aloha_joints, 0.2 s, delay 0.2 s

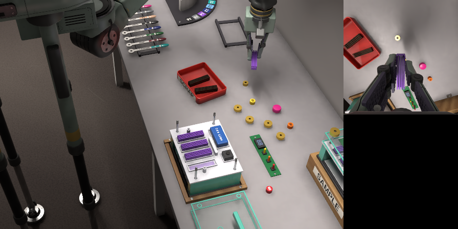R joints -38 108 78 102 71 98 46, 686 -132 169, 1 1 -100, 92 -39 1, 15. Torso joints 618. Base. Camera 110 -1181 1135, 20 66 -73, 96 -28 0
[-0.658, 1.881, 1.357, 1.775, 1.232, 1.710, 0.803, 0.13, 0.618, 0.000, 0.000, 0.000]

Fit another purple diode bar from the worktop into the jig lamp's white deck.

[-0.521, 1.881, 1.322, 1.885, 1.197, 1.697, 0.856, 0.08, 0.618, 0.000, 0.000, 0.000]
